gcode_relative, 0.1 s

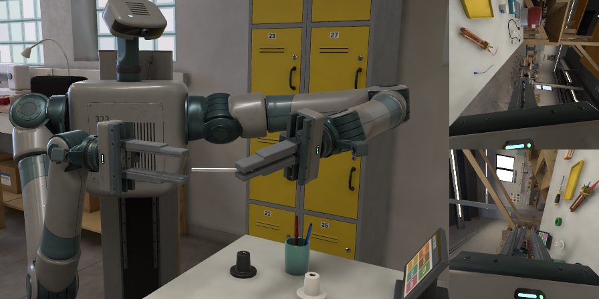R 537 155 242, 54 84 0, 0 0 -100, 34. L 561 262 241, 57 -81 -16, 26 -1 97, 5. Camera 1311 191 427, -98 5 -20, 5 100 1

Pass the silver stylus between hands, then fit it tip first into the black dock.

T1 G91 G1 X4.5 Y7.1 Z-1.0
T2 G91 G1 X0.0 Y0.0 Z0.0 A0.0 B0.0 C0.0 S0.1
